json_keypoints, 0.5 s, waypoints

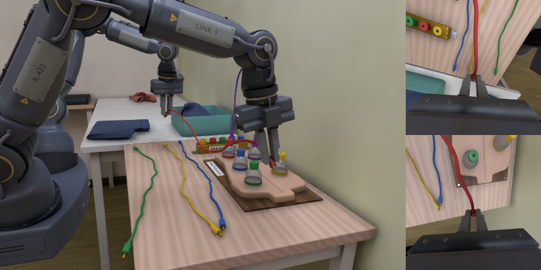R 589 -298 155, 20 -5 -98, 98 -2 20, 12. L 450 251 155, -4 13 -99, -97 -24 0, 12. Base. Camera 291 -810 363, 27 93 -27, 96 -27 1
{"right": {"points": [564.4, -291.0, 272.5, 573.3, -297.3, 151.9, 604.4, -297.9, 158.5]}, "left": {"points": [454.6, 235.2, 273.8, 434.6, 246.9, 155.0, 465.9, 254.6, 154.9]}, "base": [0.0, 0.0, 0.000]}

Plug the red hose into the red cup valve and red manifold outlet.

{"right": {"points": [567.3, -298.7, 300.7, 588.9, -266.4, 186.8, 607.9, -271.6, 190.7]}, "left": {"points": [497.2, 279.7, 302.4, 492.3, 253.4, 185.0, 511.8, 258.0, 184.9]}, "base": [-0.2, -0.2, 0.000]}
